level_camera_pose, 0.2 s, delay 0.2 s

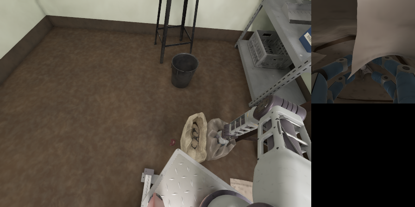R 508 1043 243, 15 99 0, -2 1 -100, 30, tips 18 -23 147, 18 23 147, -18 24 146, -18 -24 146. Base. Camera 1089, 0 87 49, 100 0 0
R627761311515599500498501400030t500500500i500500500m500500500r500500500 B500500500

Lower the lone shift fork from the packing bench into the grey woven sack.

R627754311t500501500i500499500r500501500
